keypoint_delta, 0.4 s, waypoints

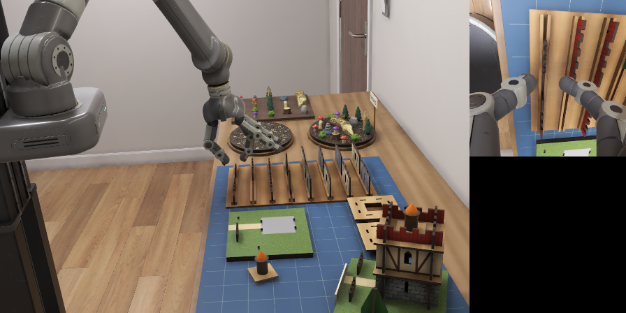R -45 539 1356, 12 99 -1, 99 -12 -3, 27, tips 0 -26 176, 30 123 158, 0 25 178, -30 123 159. Base. Camera 624, -3 37 93, 100 8 0

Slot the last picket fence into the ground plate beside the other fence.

R500514520496501502505499502t500500500i500502498m500501500r500501498 B500500500
